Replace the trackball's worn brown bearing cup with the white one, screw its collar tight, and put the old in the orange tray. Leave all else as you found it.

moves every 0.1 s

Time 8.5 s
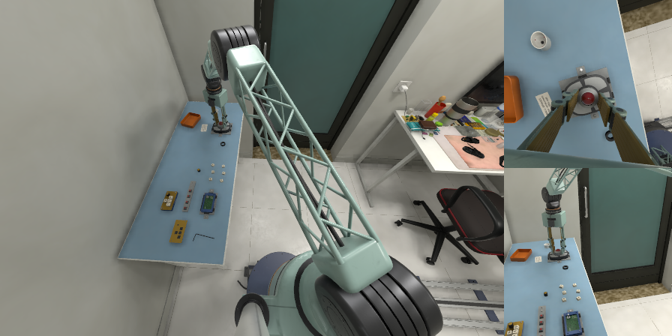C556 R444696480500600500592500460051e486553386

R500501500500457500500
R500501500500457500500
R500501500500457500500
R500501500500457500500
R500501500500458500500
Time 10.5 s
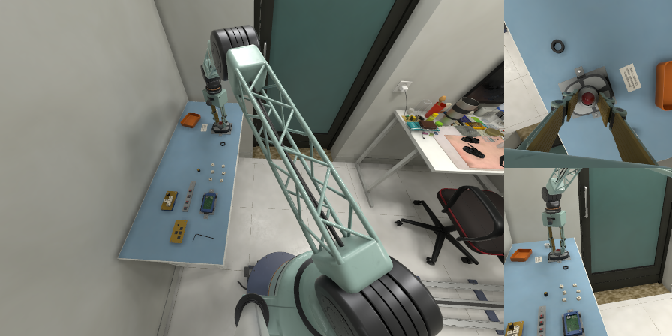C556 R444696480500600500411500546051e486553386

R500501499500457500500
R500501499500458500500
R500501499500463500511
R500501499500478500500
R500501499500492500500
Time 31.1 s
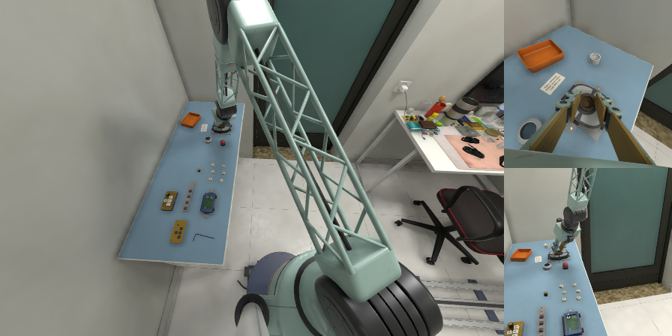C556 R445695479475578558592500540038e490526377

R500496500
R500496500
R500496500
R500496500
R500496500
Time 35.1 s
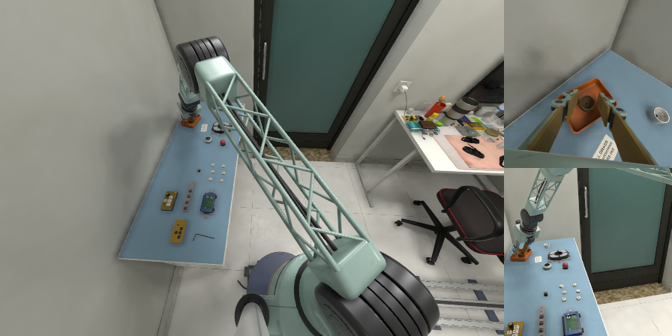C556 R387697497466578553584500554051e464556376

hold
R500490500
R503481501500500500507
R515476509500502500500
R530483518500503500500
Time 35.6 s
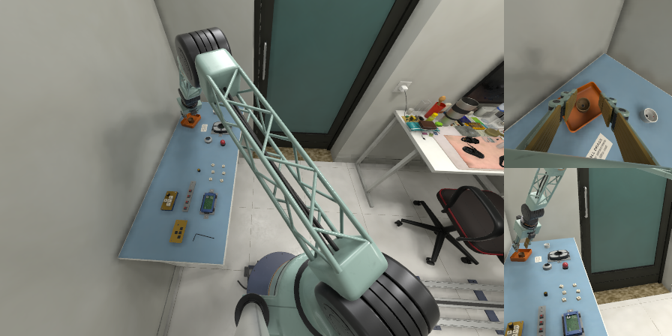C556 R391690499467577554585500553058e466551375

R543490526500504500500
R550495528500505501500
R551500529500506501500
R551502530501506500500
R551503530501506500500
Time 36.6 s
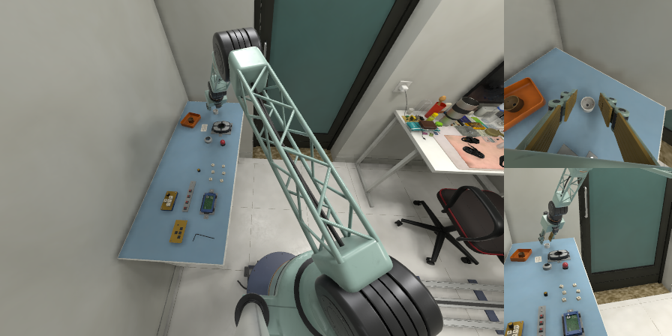C556 R429694521474576559592501540058e487554387

hold
hold
R500506502
R500510503
R500512502
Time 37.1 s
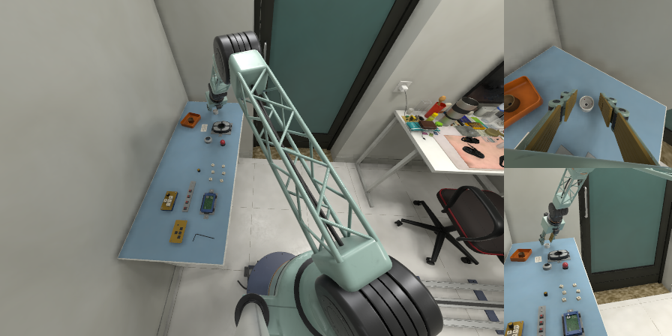C556 R429697522474577559592500540058e487557387

R500507501
R499502500
hold
hold
R500499500500500500471
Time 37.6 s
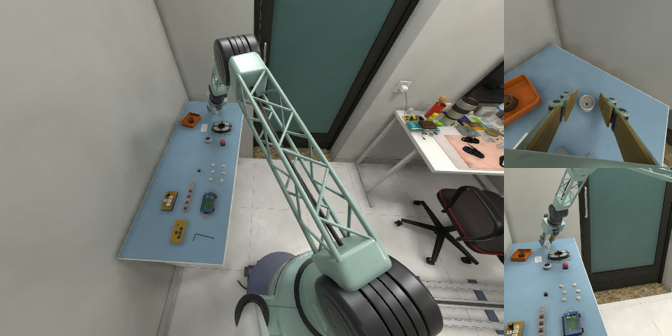C556 R429698522474576559592500540058e487558388

hold
hold
hold
hold
hold
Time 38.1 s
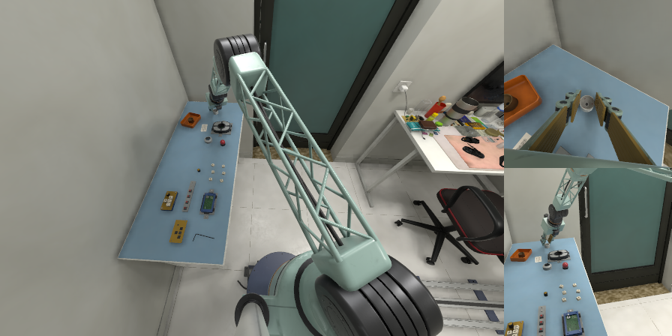C556 R429698522474576559592500540038e487558388

hold
hold
R500493500
R501484498
R505473488
R509470476
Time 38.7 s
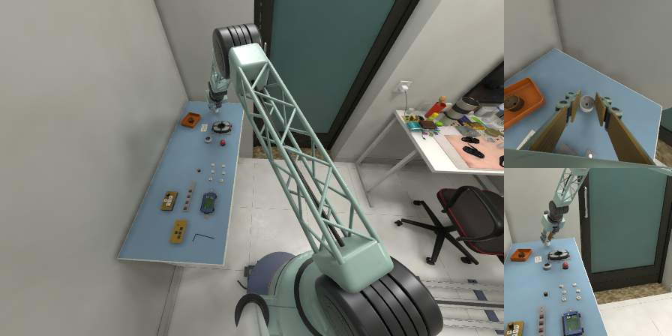C556 R430691519474576560592500540037e488552386

R514477462
R518489452
R520497447498499499500
R520500445
R520503446
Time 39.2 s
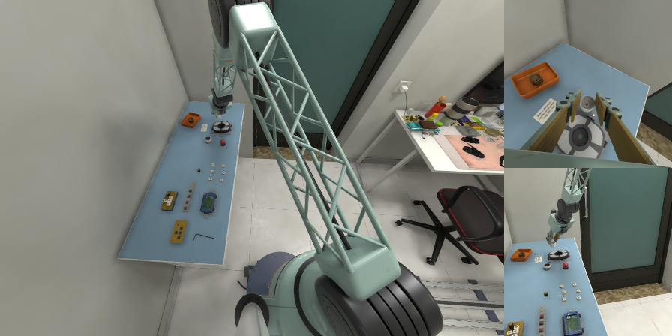C556 R439685497473575561592500540037e490529379

R518505449
R515507460
R510510474
R505509488
hold
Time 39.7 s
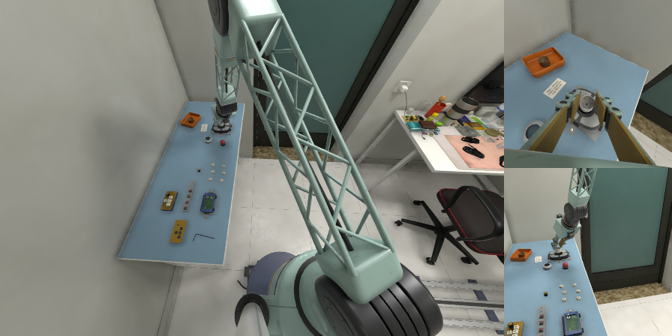C556 R445689479474576559591500540037e491522375

hold
R500500500
R500501500
R500504500
R500508500
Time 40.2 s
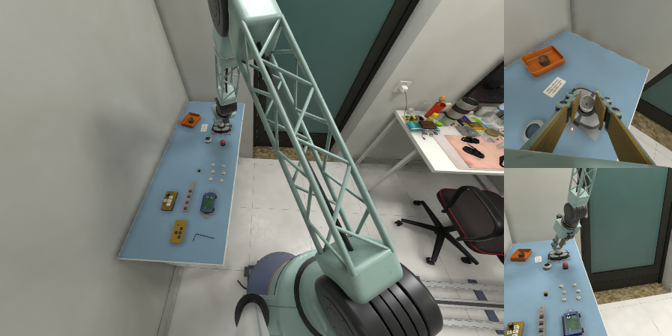C556 R445690479474577559591500540037e491522375

R500510500
R500510499
R501512499
R501515498
R501517498
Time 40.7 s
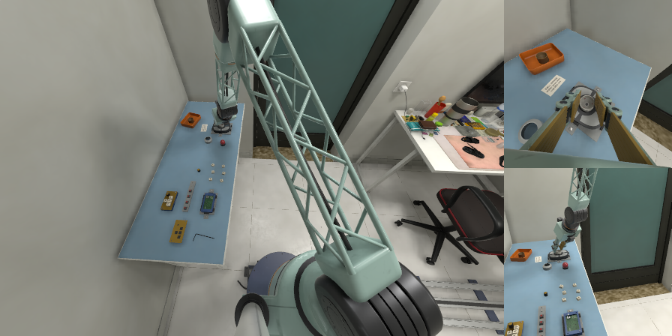C556 R445694479474576560591500540037e490526377

R501518498
R501515499
hold
hold
R500506499
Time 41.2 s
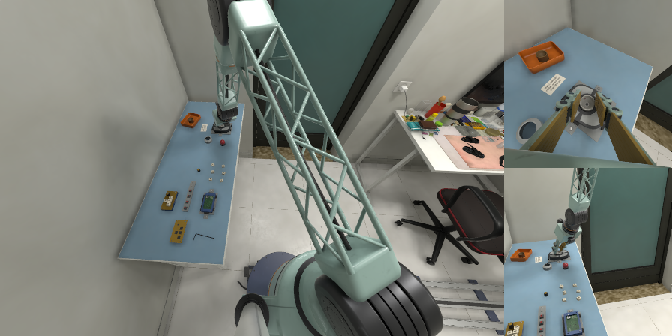C556 R445695479473576560591500541037e490527378

R500501500499500499514
R500500500
hold
hold
hold
hold
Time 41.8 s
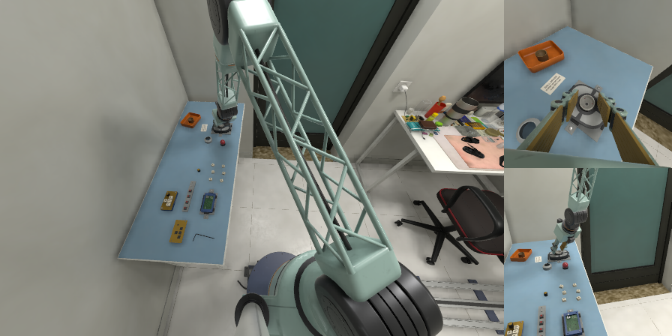C556 R445695479474576559591500541052e490527377

R500494500
R501489497
R503485482
R505487465499499500500
R506491451499498500500
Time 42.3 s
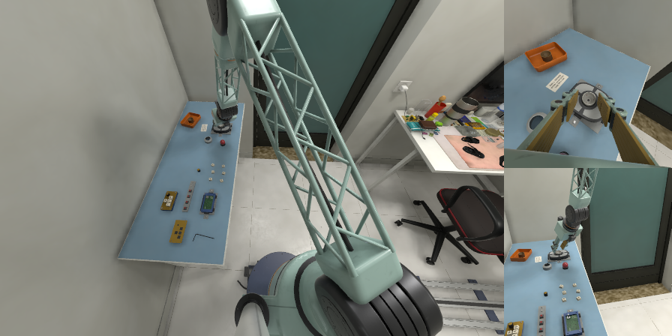C556 R446690472473576559591500541052e490520374

R508497445499498499500
R508502442499498499500
R507504444499498499500
R505507457498498500500
R504511471
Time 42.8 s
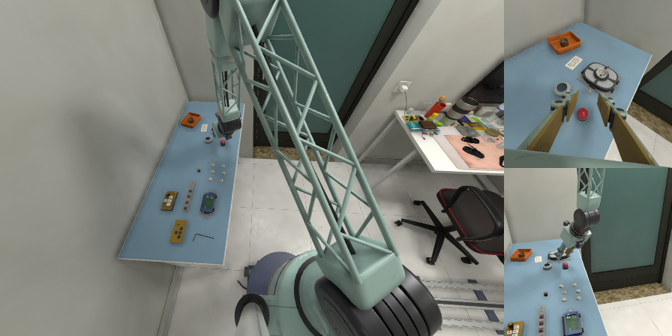C556 R449689447472576558590499544052e488512368

R502509486
R500505494
hold
hold
R500508500
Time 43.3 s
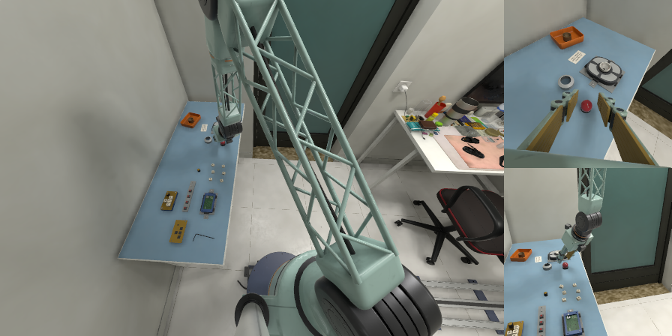C556 R450692442471577557589500545052e487513368

R500515500
R500517500
R500510500
R500505499
R500502500
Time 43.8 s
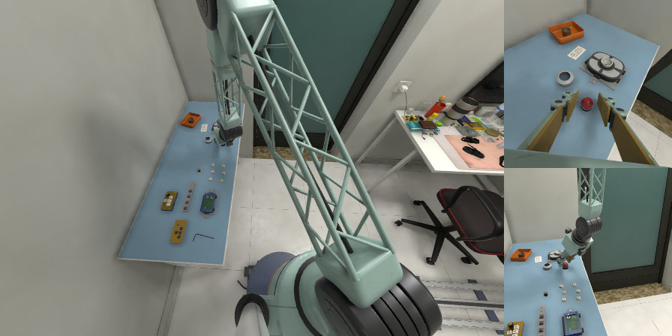C556 R450698441471577557589500545052e486518370

hold
R500499500500500500477
hold
R500500500
hold
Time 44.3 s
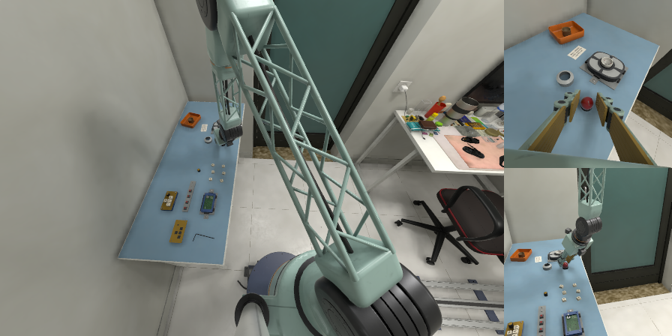C556 R450698442471577557589500545036e486518370

hold
hold
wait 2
R500492500
R500484501
R499474508
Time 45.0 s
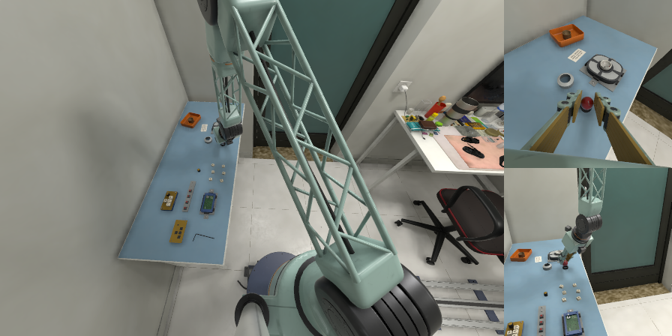C556 R450694442471577557589500545033e486515369

R497471518
R496476532500501500500
R495484543501502500500
R493494550502502501500
R493498550503502501500
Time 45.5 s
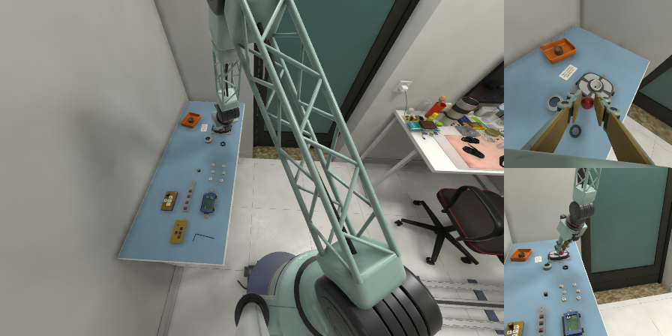C556 R447685461473577557590500543033e491511368

R493501548503502501500
R493504546503502501500
R495506535
R497509522
R499507510
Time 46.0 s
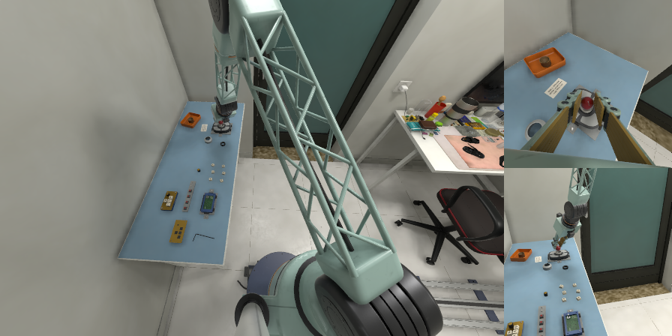C556 R445688479473576559591500541033e491520374

hold
hold
hold
R500506500
R500511500
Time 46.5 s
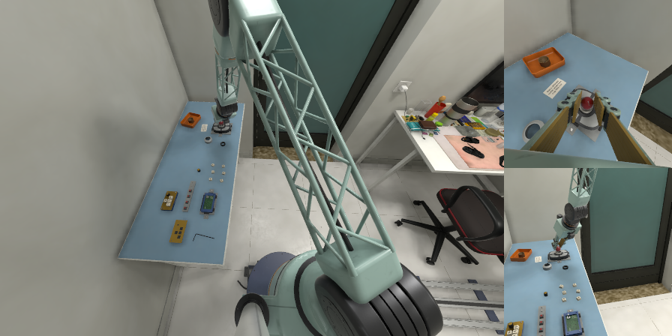C556 R445689479473575560591500541033e491522375

R500514501
R500510501500500500517
R500505500
hold
hold
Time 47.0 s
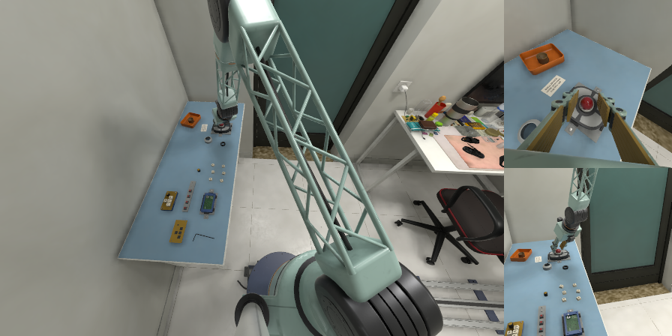C556 R445693479473576560591500541050e490526377

hold
hold
R500491500
R499483499
R495480493496498496500
R491486487491494492520
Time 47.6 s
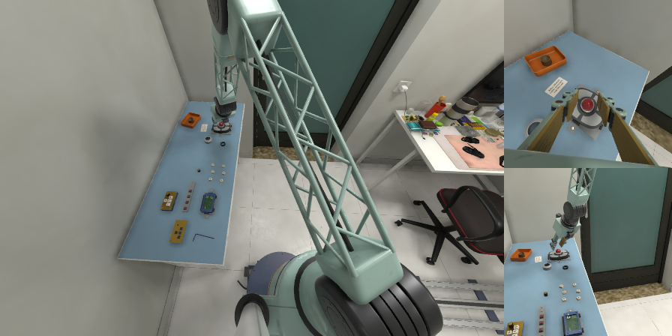C556 R444687477474578557590498543050e491521374

R486491482488492490500
R485494478487491489500
R483497476486490489500
R482499474486490489500
R482501474485489489500
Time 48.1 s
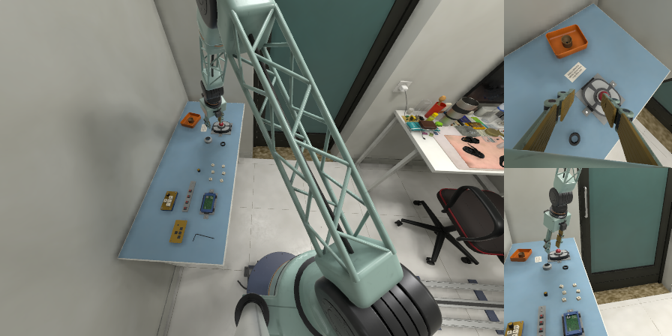C556 R436685466483592534581494558070e486516369

R482501474485489489500
R482502475486489490500
R483504475486489491500
R483511475486489491500
R484519478486490491500
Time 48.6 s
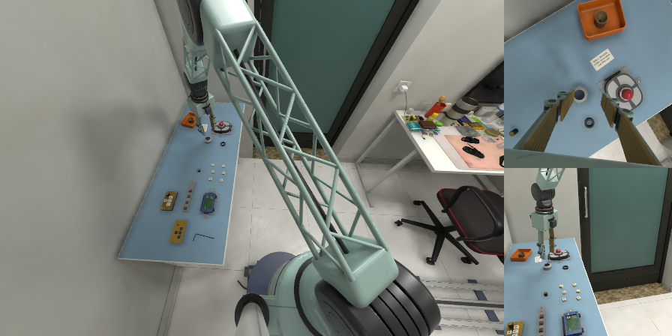C556 R427688453495600508567497574070e477524369

R488525484489493494500
R493524490494495496500
R498515496497498499500
R499506499
hold
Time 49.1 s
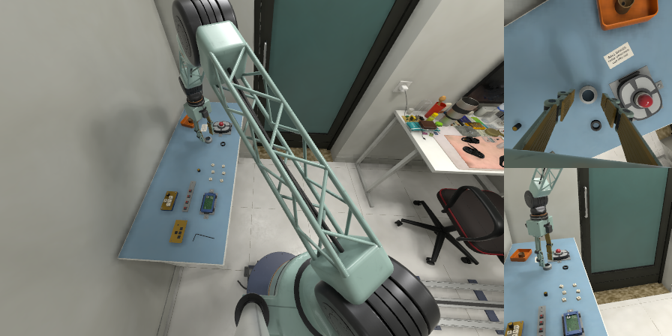C556 R424695450500600500563500578070e471536372

hold
R500505500501493500500
R501510500500487500500
R500514500500483500500
R500514501500484500500
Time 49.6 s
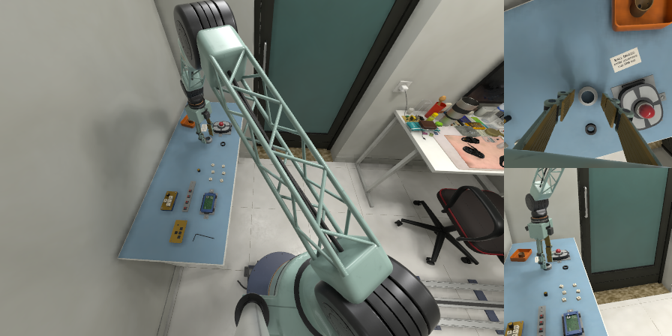C556 R424699450500600500547500588070e471538373

R500512500500489500500
R500510500500494500500
R501506500
hold
hold
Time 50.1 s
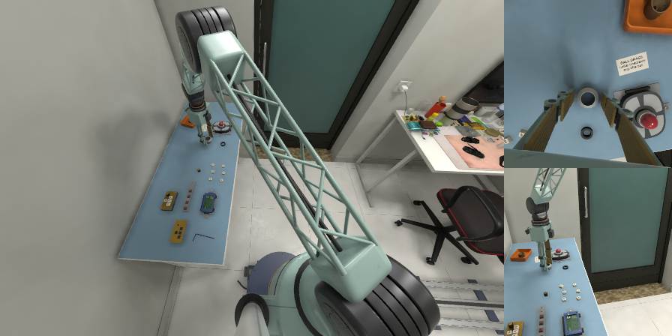C556 R425703450500600500540500592070e470541374

R500500500501500500471
R500500500
hold
hold
R500500500
